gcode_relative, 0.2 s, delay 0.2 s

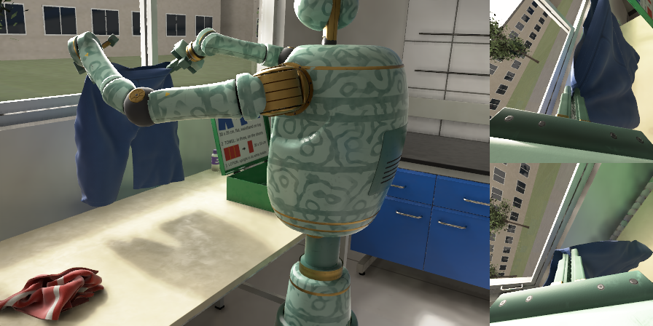R 706 -132 545, 88 -1 -48, -38 -64 -67, 3. L 708 204 551, 68 -64 -36, -54 -10 -84, 4. Base. Camera -516 1165 684, 54 -80 -27, -82 -57 3

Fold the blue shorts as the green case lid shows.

T1 G91 G1 X0.0 Y0.0 Z0.0 A0.0 B0.0 C0.0 S5.3
T2 G91 G1 X0.6 Y0.5 Z-0.3 A0.0 B0.0 C0.0 S3.2
